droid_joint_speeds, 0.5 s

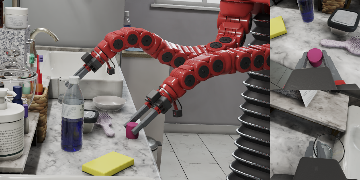R joints -12 23 27 11 15 -24 0, 776 -505 981, 59 -41 -69, -52 -85 5, 8. L joints -10 30 -8 -1 -6 -11 7, 873 -137 932, 72 -30 -63, -38 -92 0, 38. Torso joints 630. Camera 1957 628 1400, -79 -56 -25, -59 80 7

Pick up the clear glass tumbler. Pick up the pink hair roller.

[-0.10, 0.05, 0.04, 0.05, -0.05, -0.09, 0.17, 1.00, 0.32, 0.09, -0.27, -0.02, -0.09, -0.07, 0.30, 0.59, 0.006]
